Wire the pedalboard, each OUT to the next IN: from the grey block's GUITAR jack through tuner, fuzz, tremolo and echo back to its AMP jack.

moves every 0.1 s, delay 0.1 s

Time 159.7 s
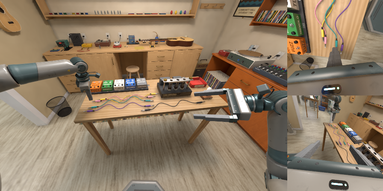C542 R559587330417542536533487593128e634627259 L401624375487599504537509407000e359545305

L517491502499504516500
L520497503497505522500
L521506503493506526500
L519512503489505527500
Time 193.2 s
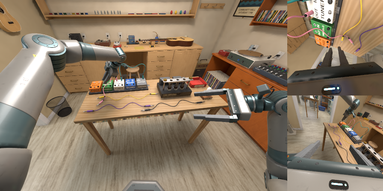C542 R559588330417542536533487593128e633627258 L417611407440580503536530412024e416535336

L489545491474513496500
L489540493484509497500e512535507
L491533495491505498500e509525503
L493523497
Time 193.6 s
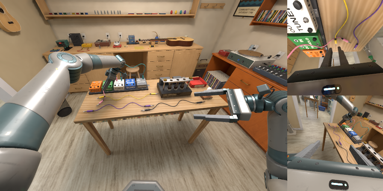C542 R559587330417542536533487593128e633627258 L414627404442580487523501403024e420547338

L496514498
L497507498
hold
hold
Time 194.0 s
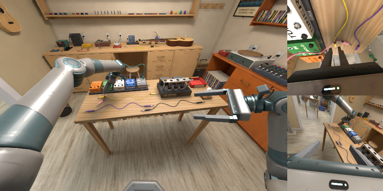C542 R559588330416542536533487593128e633627258 L413632404442580487522500403024e420550338

hold
hold
L492506497500500502496
L486514495500500503500
L482520494499500505500
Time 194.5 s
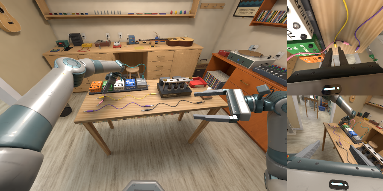C542 R559588330416542536533487593128e633627258 L411634404441579486522500403020e419551338

Re500500502 L483520494499500505500e498524500
L487518495
L490514496
L493510497
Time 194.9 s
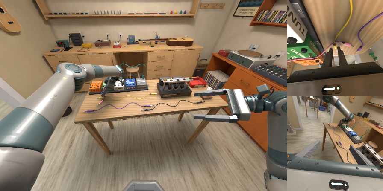C542 R559588330416542536533487593128e633627258 L406639402437577486522500403020e418557338

L495507498
hold
L498502499
hold
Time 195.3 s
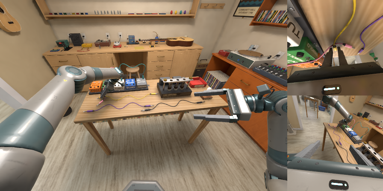C542 R559588330416542536533487593128e633627258 L405642402437576486522500403020e417559338

L499500498500500500480
hold
hold
hold
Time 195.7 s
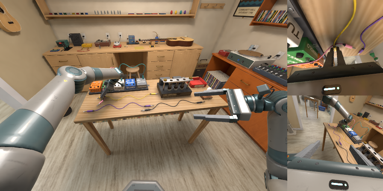C542 R559588330416542536533487593128e633627258 L405642402437576486522500403012e417559338

hold
hold
L498487498
L496475497501500499500
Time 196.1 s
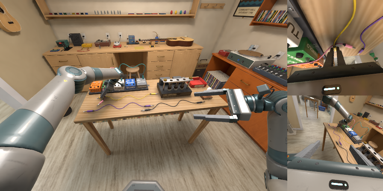C542 R559588330416542536533487593128e633627258 L405642402437576486522500403012e417558338

L489460493503498496500
L481453487506495492500
L472451483511490485500e434455475
L469453484516486479500e424459466
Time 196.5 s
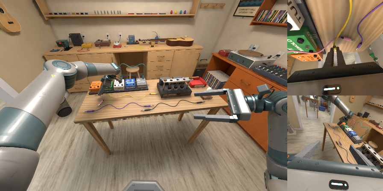C542 R559588330416542536533487593128e633627258 L400627399444582488527505404012e402545333

L478454496519483475500e432467463
L491455510521481473500e448479469
L507459527521481472500e468488478
L517466537522481472500e480496488
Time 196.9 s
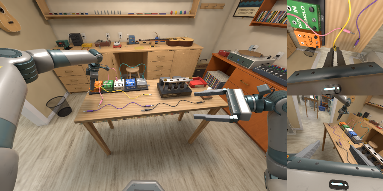C542 R559587330416542536533487593128e634627259 L395614400469595499547514413012e382535322

L524474545522481473500
L527481548523481473500
L528487550523481472500
L528493551523481472500
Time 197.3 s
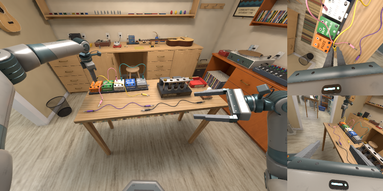C542 R559588330416542536533487593128e633627258 L403605415498598521570516431012e377538319

L527499553523482472500e492526498
L526505554523482473500e496529502
L521514552519485478500e505531506
L517521545515488483500
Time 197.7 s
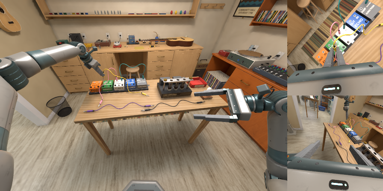C542 R559587330417542536533487593128e633627259 L412605434521586547587506451012e376546320

L512526533509493490500
L507527521505497495500
L503522509
L501514503
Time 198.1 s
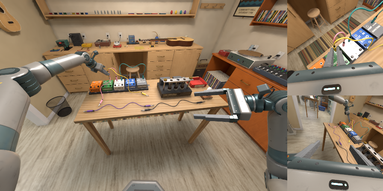C542 R559587330417542536533487593128e633627258 L415614445526577558591500459012e380555323

L500507499
hold
hold
hold
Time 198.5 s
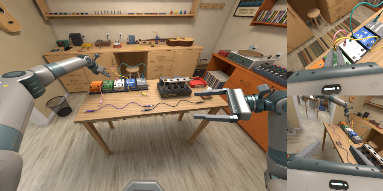C542 R559587330417542536533487593128e633627258 L415617446526577558591500459012e380556323

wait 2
L501499499
hold
L501499498
hold
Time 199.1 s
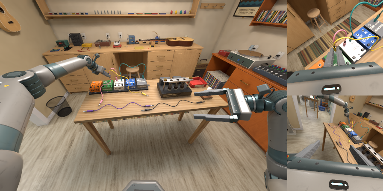C542 R559587330417542536533487593128e633627258 L416617446526577558591500459012e380556323

hold
hold
L500501499501500500500
L500504500502500499500
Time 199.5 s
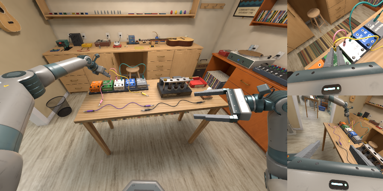C542 R559587330417542536533487593128e633627259 L416617446526577558591500459012e380556323

L500509499
L500512499
L500515499
L500518499
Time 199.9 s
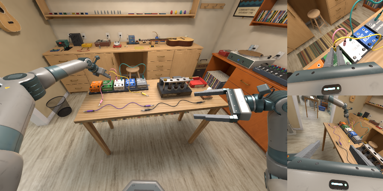C542 R559587330417542536533487593128e633627259 L416622446527576559591500459012e380559323

L501519499
L501519498
L501522498
L501522499e509508505
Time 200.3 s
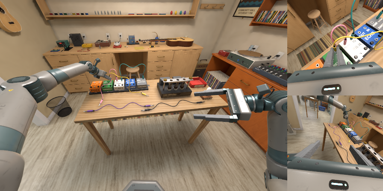C541 R559587330416542536533487593128e633627259 L416624447527574561591500459013e380562323

L500523498
L500523498
hold
L500517498
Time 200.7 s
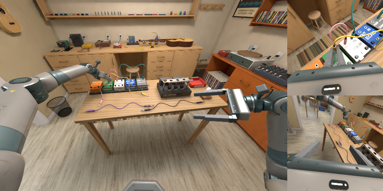C541 R559588331416542536533487593128e633628260 L415627447527574562591500459013e380563324

L501505498
L501497498
L501495498
hold
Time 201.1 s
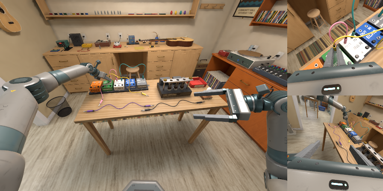C542 R559588330417542536533487593128e633627258 L415627446527576560591500459013e380562323

hold
hold
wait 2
L501503499
L501509499
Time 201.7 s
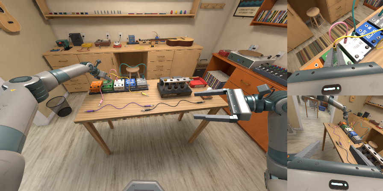C542 R559588330417542536533487593128e633627258 L416627446527576559591500459013e381562323

L501513499
L501515498
L501517498
L501518498
